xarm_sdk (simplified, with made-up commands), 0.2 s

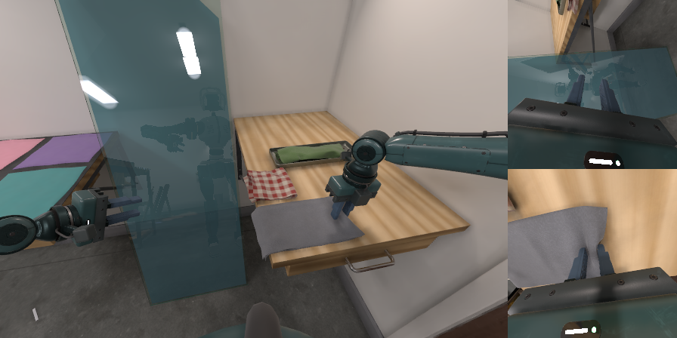R 476 -219 833, -2 5 -100, 23 -97 -5, 20. L 448 324 869, 74 -48 -48, -40 25 -88, 28. Base. Head 2 38. Camera 115 3 1261, 79 3 -61, 4 -100 0
right.set_servo_cartesian([475.9, -218.9, 833.2, -177.0, 0.2, 13.4])
right.set_gripper_position(158)
left.set_servo_cartesian([448.4, 323.7, 869.4, -118.5, -0.4, -123.0])
left.set_gripper_position(220)
base.move(0.0, 0.0, 0.0)
head.move(2.1, 37.9)

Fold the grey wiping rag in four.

right.set_servo_cartesian([473.8, -216.0, 829.2, -176.9, 0.0, 13.5])
right.set_gripper_position(127)
left.set_servo_cartesian([448.6, 323.5, 869.2, -118.5, -0.4, -123.0])
base.move(0.0, 0.1, 0.0)
